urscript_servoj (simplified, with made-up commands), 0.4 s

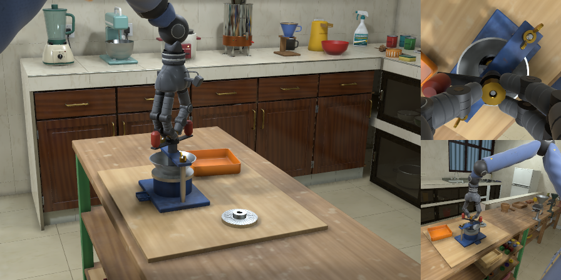R joints 142 16 -133 107 -51 41 -35, 718 -44 200, 0 1 -100, -85 -53 -1, 18, tips 0 -21 176, 15 20 177, -15 20 177. Torso joints 549. Base. Camera 207 -1338 616, 41 86 -30, 90 -43 2
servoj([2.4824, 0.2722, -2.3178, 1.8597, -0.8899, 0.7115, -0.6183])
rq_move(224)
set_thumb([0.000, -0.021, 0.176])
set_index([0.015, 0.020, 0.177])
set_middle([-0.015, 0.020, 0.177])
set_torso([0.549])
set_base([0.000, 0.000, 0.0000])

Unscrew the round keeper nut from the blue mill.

servoj([2.5462, 0.2113, -2.4191, 1.8712, -0.7479, 0.7501, -1.3753])
rq_move(249)
set_thumb([0.000, -0.008, 0.171])
set_index([0.015, 0.013, 0.174])
set_middle([-0.015, 0.011, 0.174])
set_base([0.000, 0.000, -0.0004])
